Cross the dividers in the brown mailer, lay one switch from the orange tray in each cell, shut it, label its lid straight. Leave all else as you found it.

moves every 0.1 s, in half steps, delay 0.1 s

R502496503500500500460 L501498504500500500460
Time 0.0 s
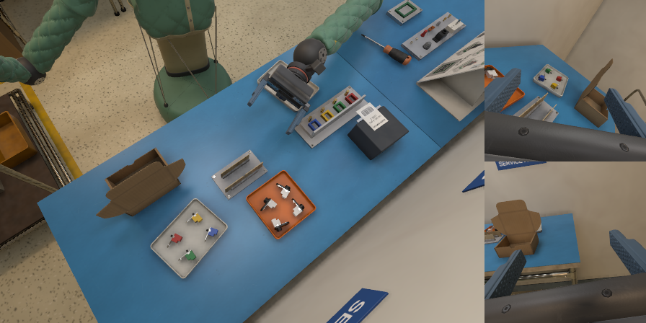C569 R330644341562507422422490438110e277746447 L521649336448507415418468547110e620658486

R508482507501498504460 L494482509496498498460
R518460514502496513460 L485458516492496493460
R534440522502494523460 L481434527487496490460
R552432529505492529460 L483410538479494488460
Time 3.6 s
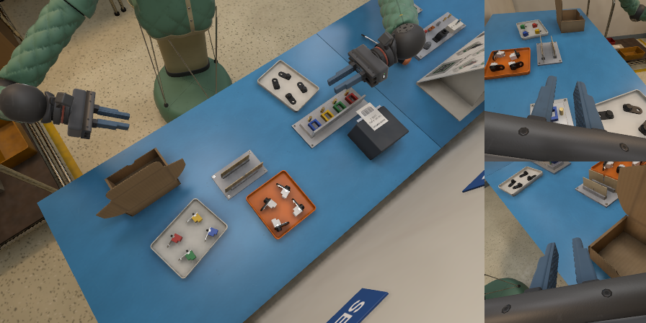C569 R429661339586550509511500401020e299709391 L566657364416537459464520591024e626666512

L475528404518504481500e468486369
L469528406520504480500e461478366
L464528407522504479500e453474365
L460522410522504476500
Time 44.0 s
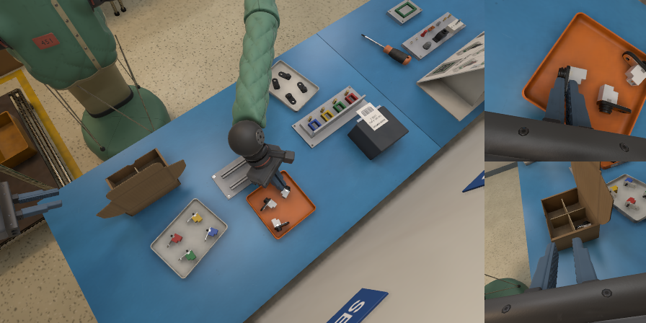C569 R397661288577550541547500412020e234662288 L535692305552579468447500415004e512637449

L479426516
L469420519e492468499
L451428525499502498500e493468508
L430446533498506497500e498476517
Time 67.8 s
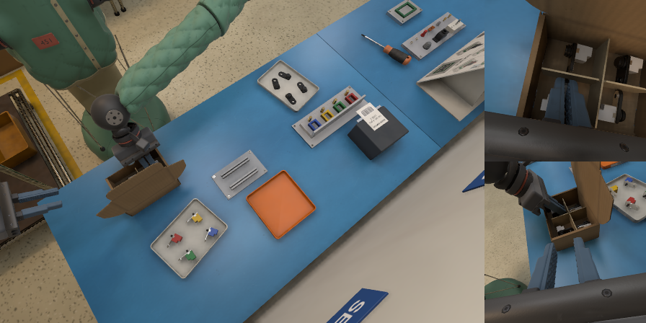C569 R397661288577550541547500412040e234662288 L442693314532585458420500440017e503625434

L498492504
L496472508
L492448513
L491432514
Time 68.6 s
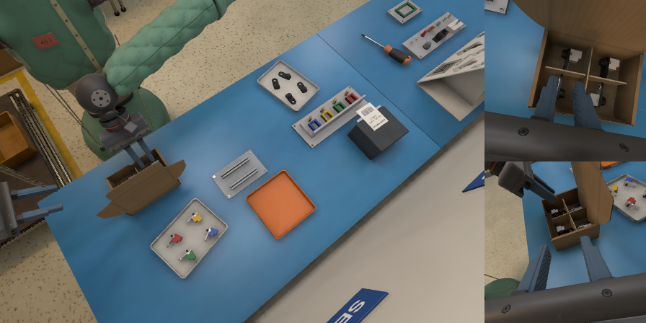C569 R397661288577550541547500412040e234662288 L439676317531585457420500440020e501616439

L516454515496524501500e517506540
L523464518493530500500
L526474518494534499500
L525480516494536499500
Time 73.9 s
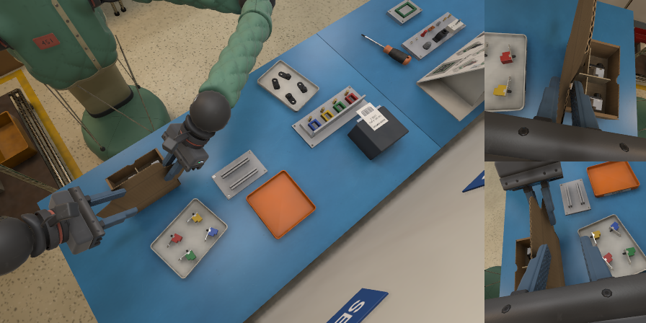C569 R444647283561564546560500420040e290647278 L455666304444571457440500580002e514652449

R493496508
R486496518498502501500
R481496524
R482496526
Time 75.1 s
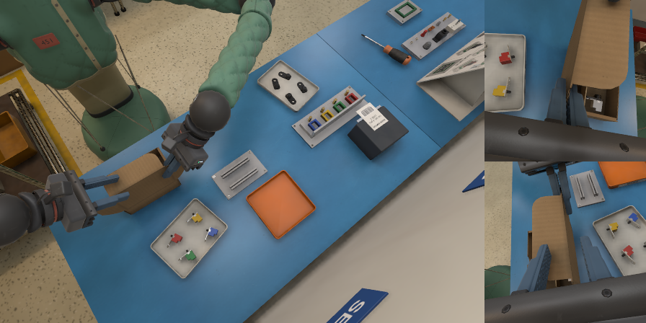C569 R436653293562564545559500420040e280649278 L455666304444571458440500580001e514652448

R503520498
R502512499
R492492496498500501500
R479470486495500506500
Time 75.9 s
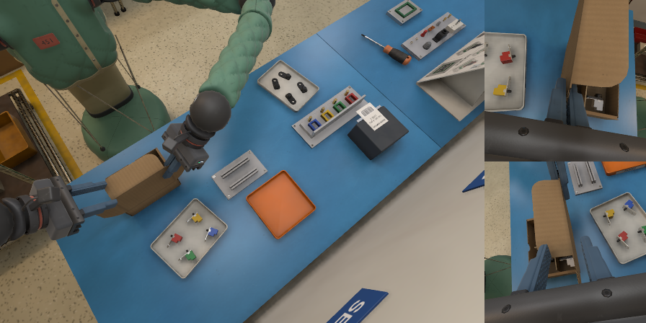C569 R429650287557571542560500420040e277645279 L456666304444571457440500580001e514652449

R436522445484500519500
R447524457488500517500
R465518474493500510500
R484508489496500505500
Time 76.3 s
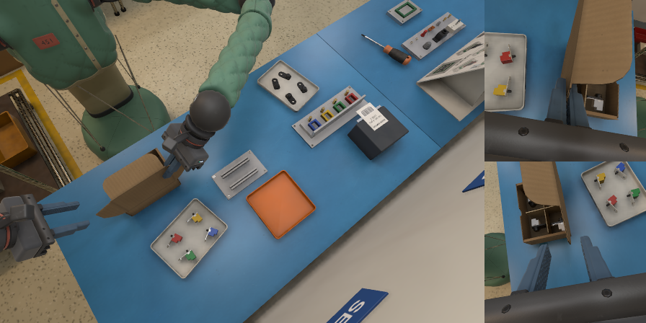C569 R416653275546582534560500420040e270642280 L456666304444571457440500580001e514652449

R497500500
hold
hold
hold
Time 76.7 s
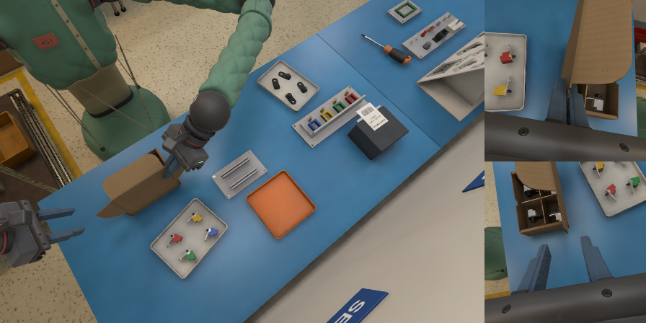C569 R414654273545583533560500420040e269642280 L456666304444571457440500580001e514652449

hold
R502494506 L501496504
hold
hold
L500496503
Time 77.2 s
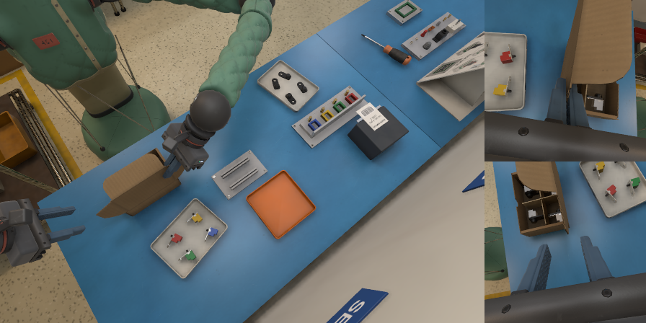C569 R414654274545583533560500420040e270642280 L456666304444571457440500580001e514652449

hold
R500496503500500500488 L500496503500500500519
hold
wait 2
R501500504 L501496504
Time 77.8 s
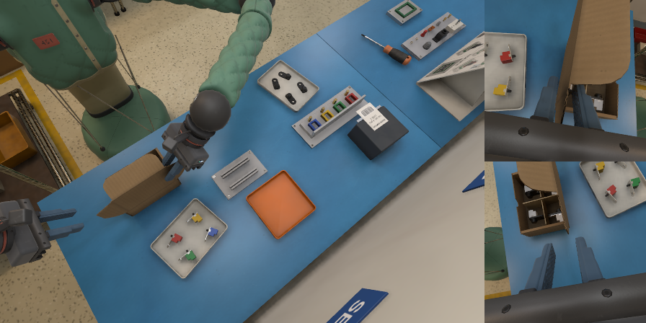C569 R414654274545583533560500420028e270642280 L456666304444571457440500580020e514652449

R511512512496500505500 L511498512507500492500e496486491
R523528518492500509500 L522500519514500482500
R530536523490498510500 L528498524516500478500
R531540524491498512500 L531500527519502476500
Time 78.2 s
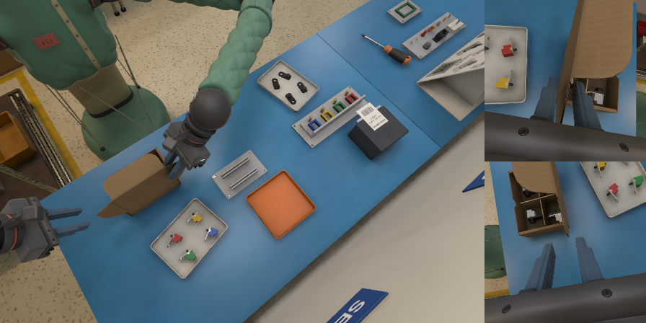C569 R418658276541586530560500420028e274641280 L459666306450578462440500580020e513646449

R527538522493500510500 L531500524519502476500
R520530517495500506500e533500497 L527498522516500478500
R510518510 L516498515509500486500
R503502508498500501500
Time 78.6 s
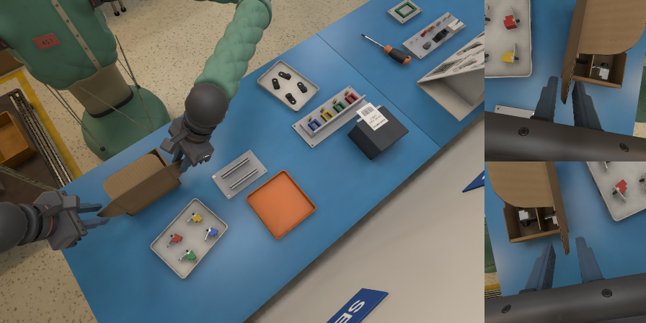C569 R423667280535590527560500420028e279640279 L465667311463589473440500580020e512639448

hold
hold
hold
L500498503
hold
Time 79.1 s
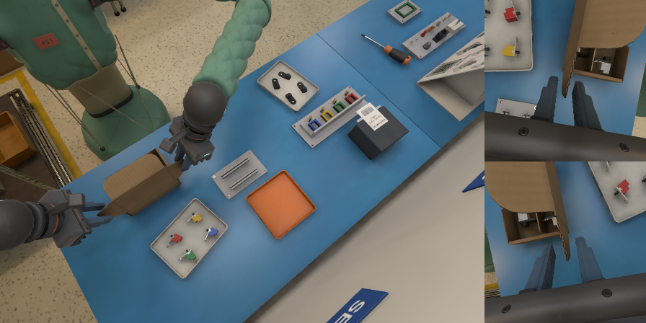C569 R423667280535590526560500420028e280640279 L465667311464590474440500580020e512639448

hold
L498498501
hold
L500498503
hold
R500496503500500500472 L500496503500500500480
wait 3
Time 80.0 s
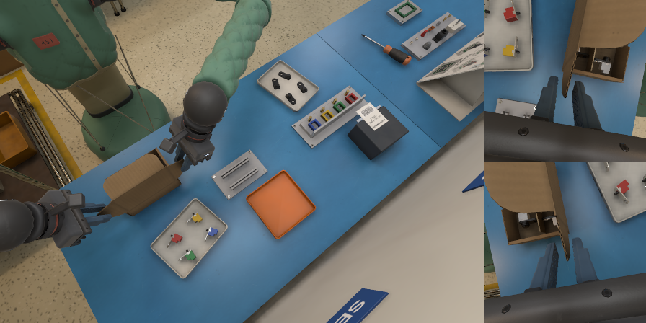C569 R423667280535590526560500420010e280640279 L465667311464590474440500580015e512639448

hold
hold
R500498503500502500500 L498498504500496500500
R497498502500508500500 L498498504502490499500
R496498505500516500500 L496498505500484497500
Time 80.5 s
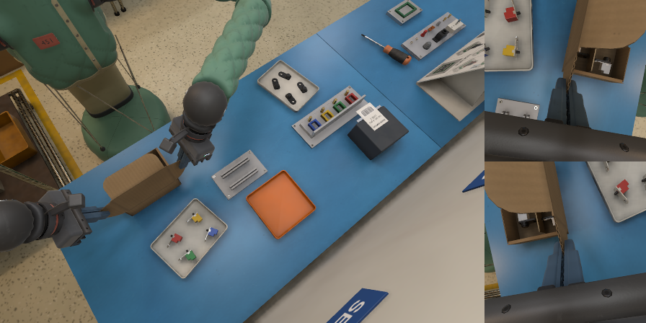C569 R423667280535590526560500420001e280640279 L465667311465590473439500580001e512639448

R495498506500526500500 L494498509500476497500
R494498509500532500500 L493498510502468499500
R496498511500534500500 L492498509502464499500e498482507
R494498512500536500500 L493498508500464500500e498482507
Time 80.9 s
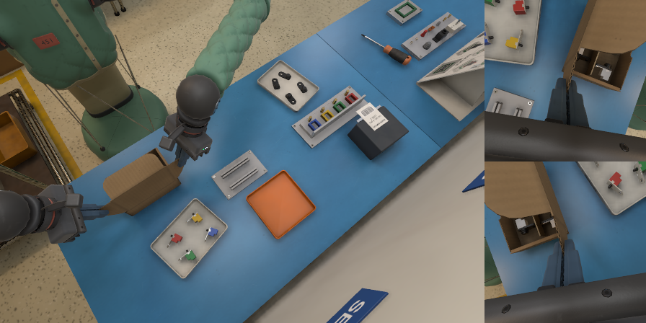C569 R422667281539590520545500411001e276639280 L464667312470590468426500568001e512636451

R494498512500536500500 L492498509500464500500e496480505
R497498512500536500500 L490498507502462499500e496482501
R497498512500538500500 L490498507502462499500
R498498511500538500500 L490498507502464499500
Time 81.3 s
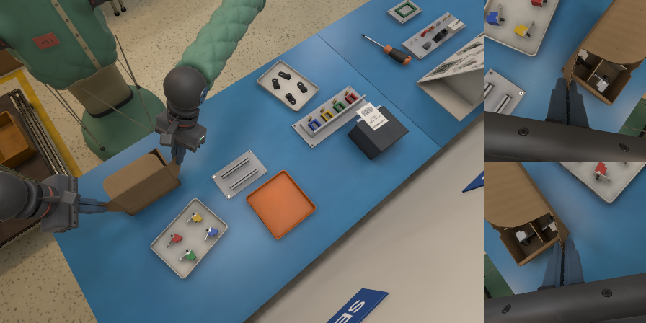C569 R421667283544590509519500402001e272636281 L462667314480590460411500545001e512631455

R498498511500536500500 L491500504502464499500
R500500513500536500500e512480503 L491500504502464499500
R501500512500536503500e515476504 L491500504502462499500
R501500512501536502500e520482503 L488500504502462499500
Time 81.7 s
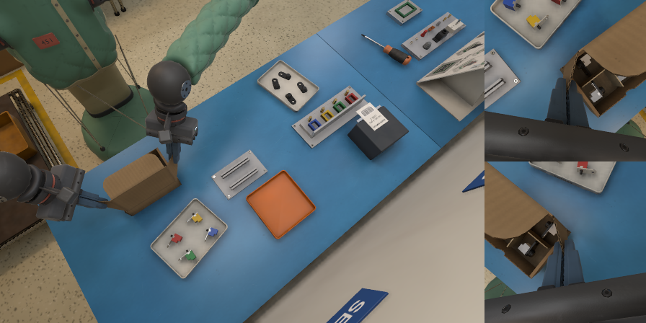C569 R421667286544590494487500401001e272629283 L460667314494590456401500515001e510624456

R502500513500536500500 L490500503502464499500
R502502513500538500500 L488502501502464499500
R504502512501538502500 L488502501503462500500e484476472
R504502512501536502500 L488502501500462500500e483476470
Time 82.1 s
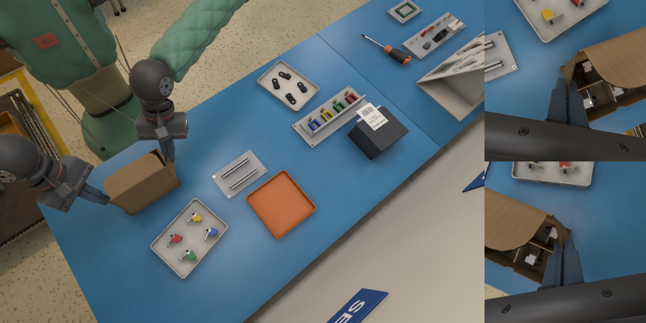C569 R422667288542589484464500407001e273626283 L458667315505589456400501491001e508620454

R505504514499536498500 L488504501499464498500e483478470
R504506515495536496500 L487506502495464496500
R500508517491534492500 L486508505490466493500
R499510518489530488500 L486510508486470491500
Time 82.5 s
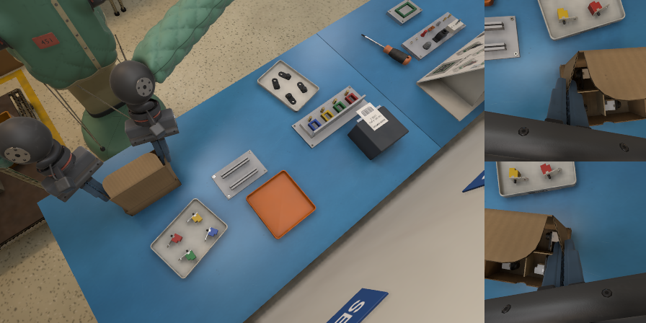C569 R422667290538588471440499420001e277621285 L455667314518588456407501463001e504614450

R499512518486526485500 L486512508483474490500
R498514517484522485500e516494501 L487514510480478487500
R496516518482518483500 L487516510479482486500
R495518516481514482500 L488516511476486485500
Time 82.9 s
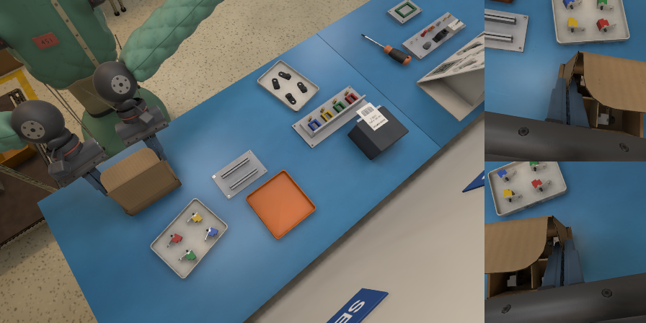C569 R422669293540578452424499435001e279618285 L452669316535579449416501445001e502610448

R492520516480510480500 L488518514475490484500e498510484
R492522516477506480500 L490520513477494482500e500512483
R492522513476502481500 L490520513477496482500e504520482
R493522510477500482500 L492520513476498481500e504522482
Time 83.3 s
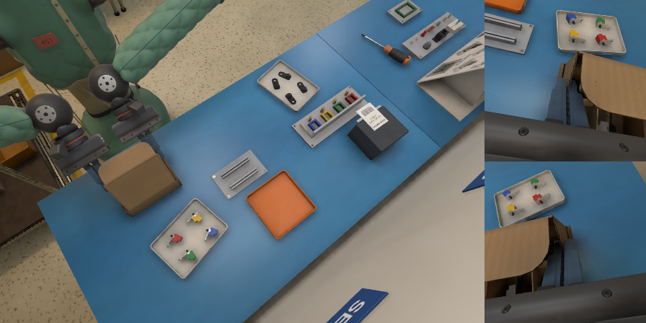C569 R420673297548559435419501441001e280622284 L449673318549559436421499439001e502612446

R493520510480500483500 L493518510478500481500e503522480
R493518510481500484500 L494518509480500483500e503524478
R494516509483500488500 L496514508484500485500
R494512509488500491500 L496510508489500488500
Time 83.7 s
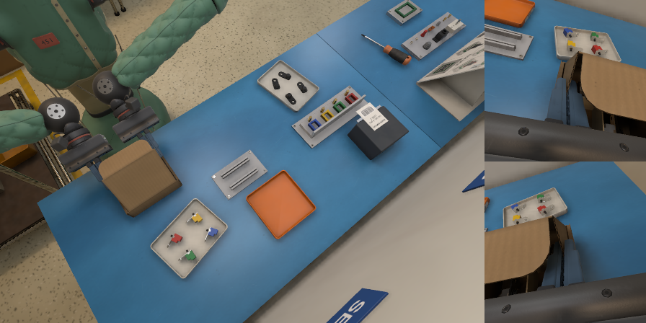C569 R419676298554542427419501441001e280626283 L448677320555542428421499439001e503615444

R498506507495500496500
hold
hold
R498500504501500502540
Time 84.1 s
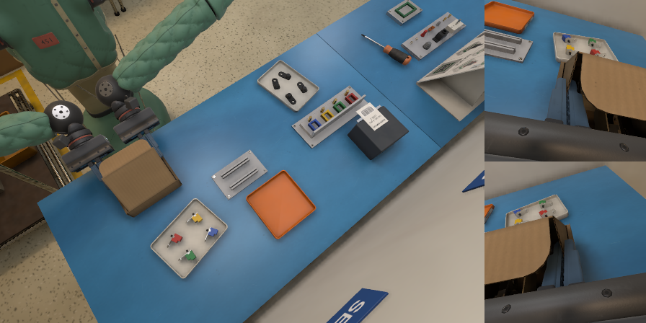C569 R419678299556535425419502441001e281628282 L448678320557535426421499439001e503617442

R498500504501500502540
R498500504501500502540
R498500504501500502540
hold
hold
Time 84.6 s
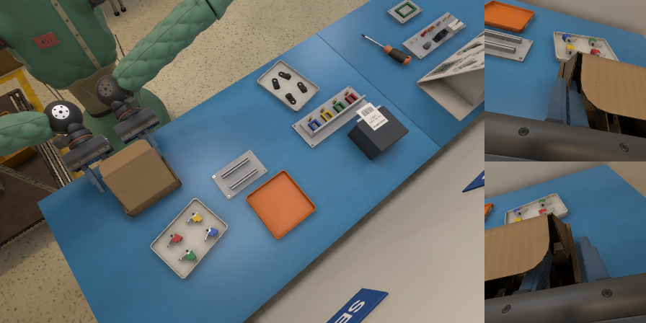C569 R419678299556536425419502441041e281628282 L448678320557536426421500439001e503616442

R494496512
R479494531e501498502
R460494540500498500500e482496503
R446492531500494500500
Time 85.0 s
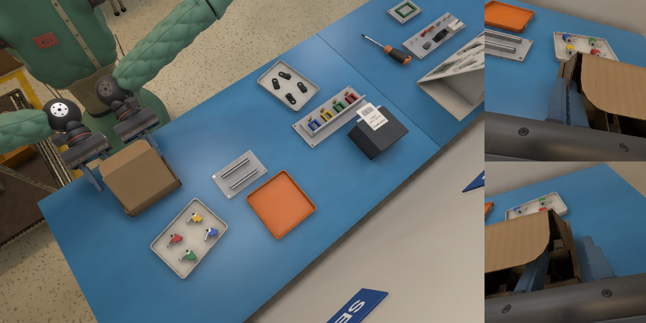C569 R417678302556536425419501441045e280628282 L448678320557536426421500439001e503616442

R437490510500490500500
R434488482500482503500e377524513
R445482471503474508500e368518525
R472472479507470512500e395506527
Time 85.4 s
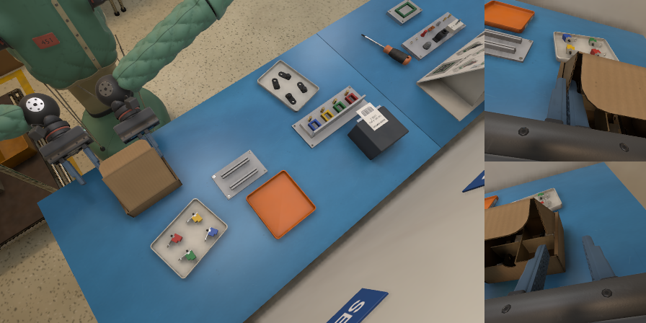C569 R404677304561536430425501434045e262630284 L448678320557536426421500439001e503617442

R493468490509468516500e422496524
R506466498508466517500e448484521
R507464500508466517500
R506464501508468517500
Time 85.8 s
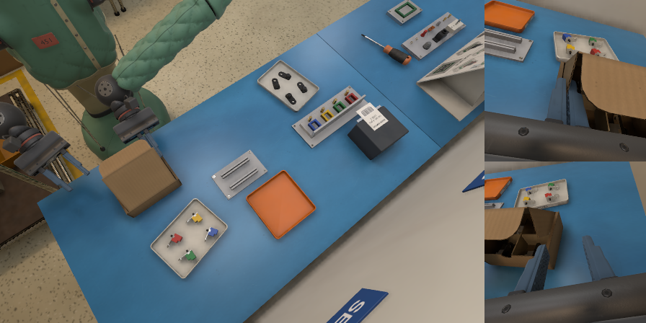C569 R401671300571547448442498418045e243628290 L448678320557536426421500439001e503617442

R506466501508468517500
R508466501506466515500
R511468504505464514500e498474511
R516470508502464513500 L501498502498500501500
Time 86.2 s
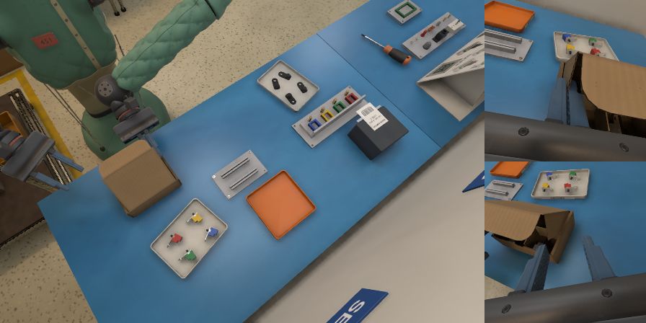C569 R402663300576559472467497406045e237622295 L448678320557536426421500439001e503616442

R518474511500464513500
R522480513497464510500
R528482517495464506500
R530486517492464506500
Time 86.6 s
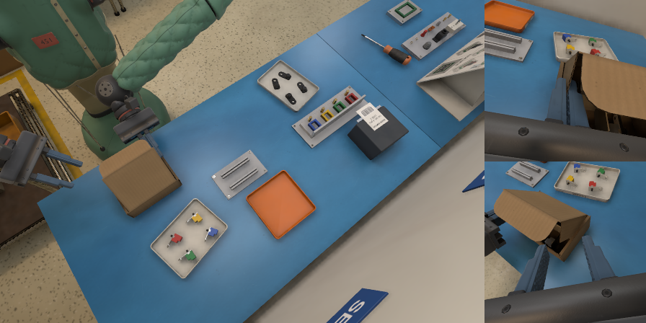C569 R406659301575565490490495401045e239620295 L448678320557536426421499439001e503617442

R533488520491464504500
R537492522488462501500
R538496524487464500500e549514478
R540496523489464498500e552514479 L500498503
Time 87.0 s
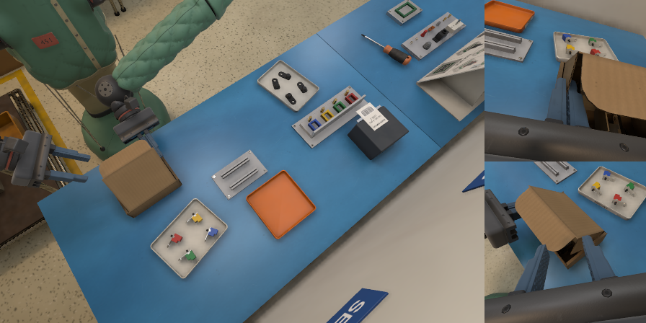C569 R414657305574567507521487403045e249621290 L448678320557536426421499439001e503617442

R539496525488464497500e554516479
R538496524488464497500
R539500525487464500500
R543510527489466498500
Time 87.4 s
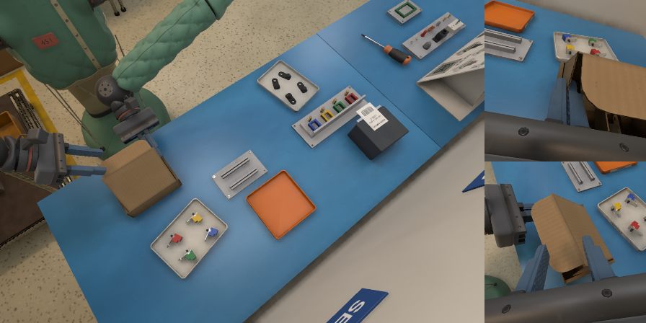C569 R422657310571567521546479414045e259624286 L448678320557535426421499439001e503617442

R543522527492474499500
R535534523
R522530516499498498500
R508516511499500498500
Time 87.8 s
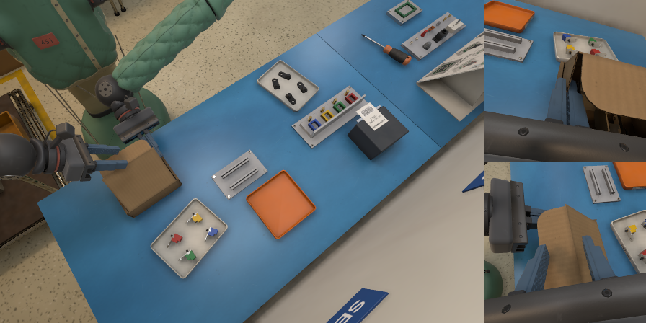C569 R430662314567568528558475423045e268627284 L448678320557535426421499439001e503617442

hold
hold
hold
L500498503500500500540
L500498503500500500540
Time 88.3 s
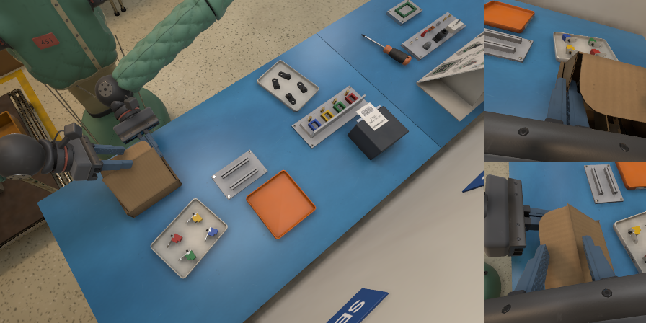C569 R431664315568568528558474423045e269628284 L448678320557535426421499439001e503617442

L500498503500500500540
L500498503500500500538
hold
hold
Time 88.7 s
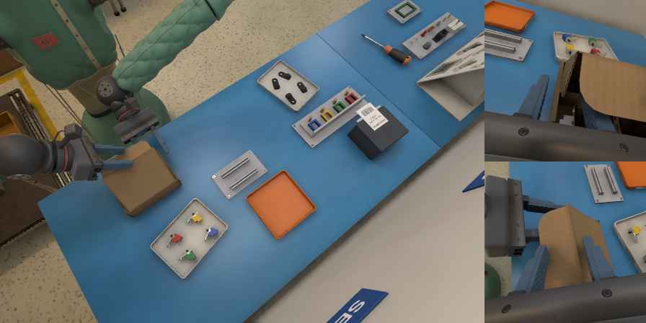C569 R431664315568568528558474423045e269628284 L448679320557535426421500439045e503617442

L494496512
L480494533e500500500
L474492552500502500500e502496513
L488492564500506500500e513502540
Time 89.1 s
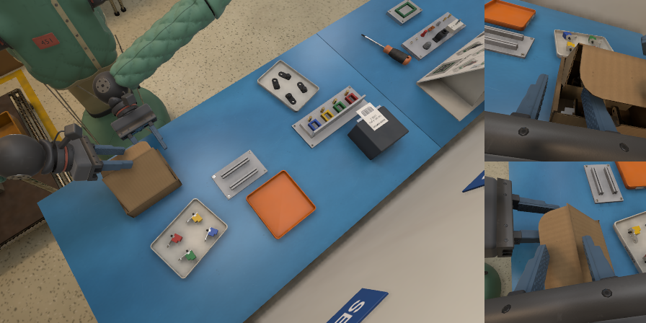C569 R431664315568568528558474423045e269627284 L445678325557535426421500439045e503616442

L515492564501512502500e532514581
L548492554505518504500e539520618
L564492532511522504500e533518623
L557490499520524507500e518504594
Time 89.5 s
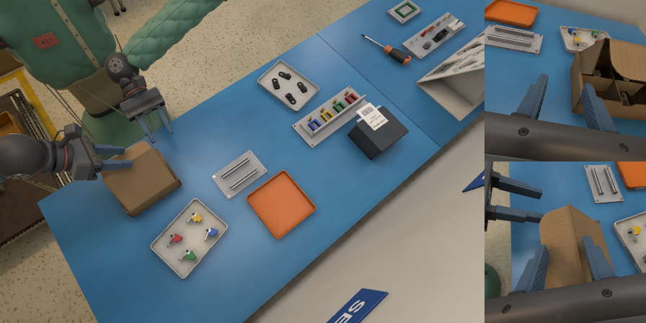C569 R431664315568568528558474423045e269627284 L452677337547540421414500449045e510617467

L545490471527526509500e504490555
L541488459527526509500e495482529
L540488460527524509500e491474514
L538486464527524509500e486468501
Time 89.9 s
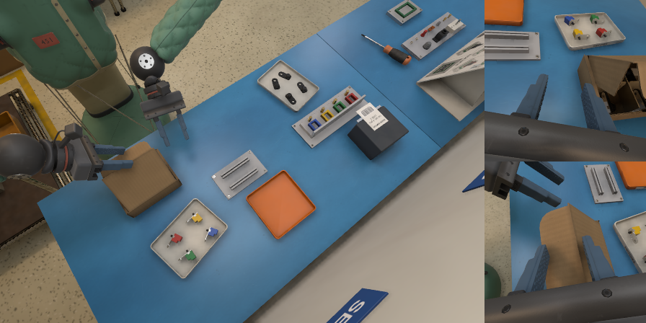C569 R431664315568568528558474423045e269628283 L462676329529558424406503467045e509613476

R500496503 L538486464526524508500
L533488465525526506500
L525492461522530506500
L516494458519532506500
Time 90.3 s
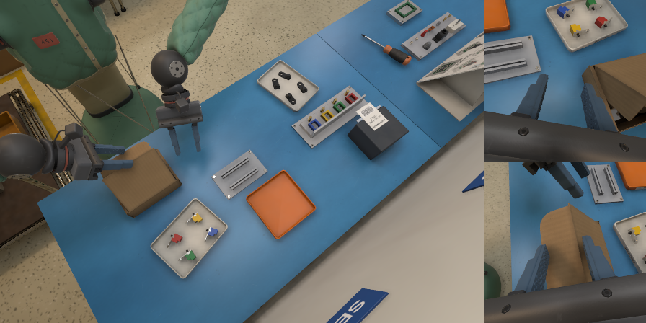C569 R432664315568568528558474423045e269627284 L469673321510573432401502487045e506607474

L507498460515534504500
L500500460511536502500
L494502462508538501500
L487504462506538501500
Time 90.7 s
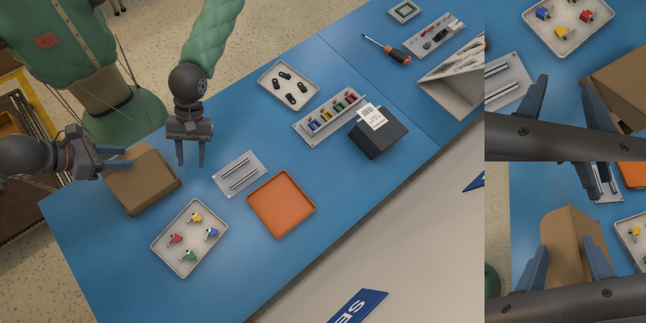C569 R432664315568568528558474423045e269627284 L470674311492579439401500513045e508612466

L484506462501538502500
L479508463500538500500e508552444
L479508463500538500500e504550439
L479506466500538500500e502552436
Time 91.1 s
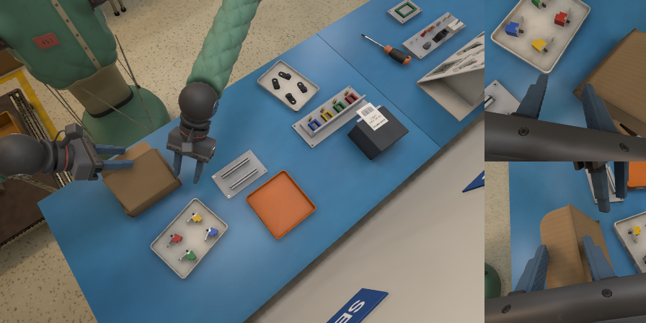C569 R432664315568568528558474423045e269627284 L467676304477580444407499537045e509620459

L479506466500538500500
L479506466499538498500
L479510466498538501500
L473514465498538501500
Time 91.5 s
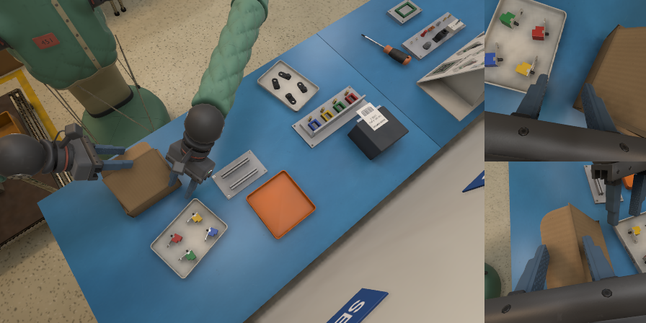C569 R432664315568568528558474423045e269627284 L462678295460580455424499565045e509631444

L469522469498534501500
L459532476498526501500
L459532489498516501500
L466522501498508501500
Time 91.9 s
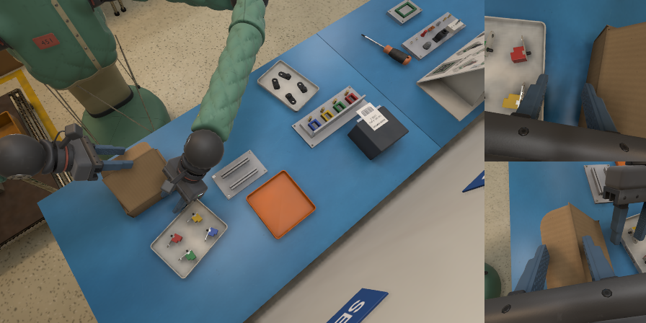C569 R431664315568568528558474423045e269627284 L454685289451579463438499579045e507639434

L479508508498504501500e496508488
L492502509e497508490
hold
L500498503
